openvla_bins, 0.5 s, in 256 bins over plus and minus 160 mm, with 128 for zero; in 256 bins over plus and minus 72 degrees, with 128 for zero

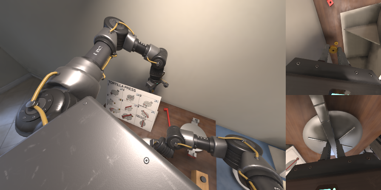R 37 375 623, -34 57 75, -6 78 -62, 18. L 72 -34 731, -5 54 84, -75 54 -38, 27. Base. Camera 748, 0 -62 -78

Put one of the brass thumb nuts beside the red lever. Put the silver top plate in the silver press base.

168 101 98 128 118 111 1 143 103 53 127 108 99 0 128 128 128
